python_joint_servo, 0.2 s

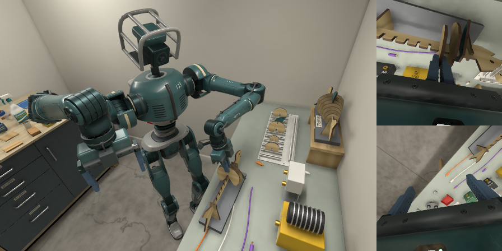R joints 142 45 -125 76 -58 103 -150, 474 -339 433, 0 0 -100, 12 99 0, 110. L joints 87 22 -92 104 72 -92 108, 453 57 158, 23 11 -97, -43 90 0, 5. Torso joints 474. Base. Camera 879 -341 811, -71 40 -58, 55 82 -12
right.servo_j([2.476, 0.791, -2.190, 1.329, -1.015, 1.799, -2.610])
right.gripper.move(0.110)
left.servo_j([1.524, 0.389, -1.613, 1.822, 1.264, -1.603, 1.881])
left.gripper.move(0.005)
torso.move(0.474)
base.move(0.000, 0.000, 0.000)

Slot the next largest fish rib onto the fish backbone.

left.servo_j([1.515, 0.389, -1.619, 1.820, 1.254, -1.596, 1.882])
left.gripper.move(0.000)
